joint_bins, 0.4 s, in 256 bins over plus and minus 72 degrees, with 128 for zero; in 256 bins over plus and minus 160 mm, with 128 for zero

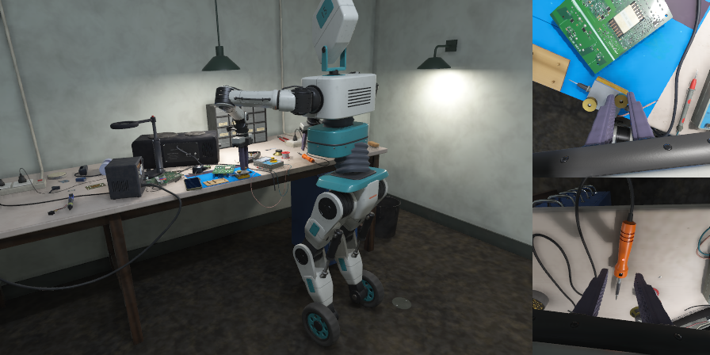R joints 101 47 -123 128 -123 72 -69, 425 -227 78, 36 -14 -92, 37 93 0, 46. L joints 97 39 -118 95 94 -66 -105, 476 210 50, 0 0 -100, 35 -94 0, 21. Torso joints 347. Base. Camera -920 1299 566, 71 -63 -31, -67 -74 -4

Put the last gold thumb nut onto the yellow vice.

128 128 128 128 128 128 128 92 126 129 130 128 127 126 53 0 128 128 128 128
